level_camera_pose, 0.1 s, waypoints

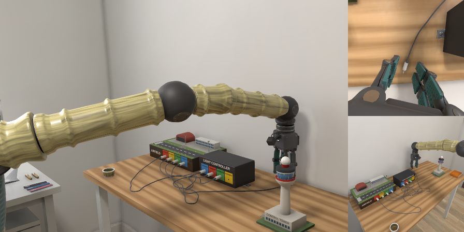R 374 526 1392, -1 100 1, -29 -1 96, 44. Camera 594, -1 21 98, 100 5 0
R593631598499600501471499596044

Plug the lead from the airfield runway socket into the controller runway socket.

R594635598500600501472499596044
